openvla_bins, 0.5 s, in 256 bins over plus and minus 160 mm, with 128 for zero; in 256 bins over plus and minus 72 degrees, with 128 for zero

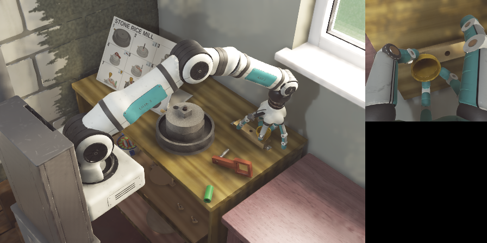R 303 37 1686, -15 66 73, 42 -63 65, 52, tips 0 -34 146, 89 -29 145, 20 27 146, -20 27 146, -89 -29 145. Base. Camera 1199, 0 -76 -66

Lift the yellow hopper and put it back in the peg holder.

128 119 121 128 129 129 109 128 120 128 138 125 123 133 134 128 123 134 128 119 125 123 128 128 128
